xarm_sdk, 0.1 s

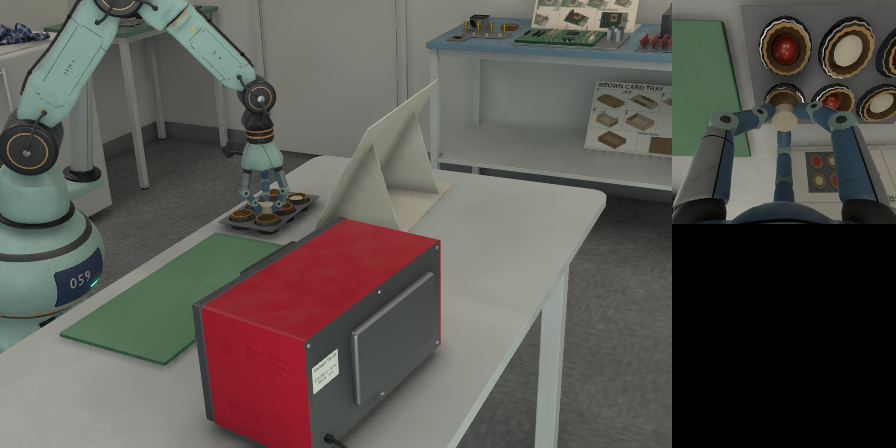R 354 264 813, 0 0 -100, 51 86 0, 26, tips 0 -20 147, 18 11 147, -19 11 146. Base. Camera 1295 -1247 1520, -42 82 -40, 90 43 -5
arm.set_servo_cartesian([354.5, 264.4, 813.0, 179.8, 0.2, 149.1])
arm.set_gripper_position(155)
arm.move_thumb(0.0, -19.9, 146.8)
arm.move_index(18.5, 10.6, 146.8)
arm.move_middle(-18.6, 10.9, 146.4)
base.move(0.0, 0.0, 0.0)

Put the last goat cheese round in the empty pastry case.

arm.set_servo_cartesian([354.5, 264.4, 808.0, 179.8, 0.2, 149.1])
arm.set_gripper_position(67)
arm.move_thumb(0.0, -13.8, 144.3)
arm.move_index(10.2, 5.7, 143.3)
arm.move_middle(-12.4, 7.3, 143.6)
base.move(-0.1, 0.1, 0.0)
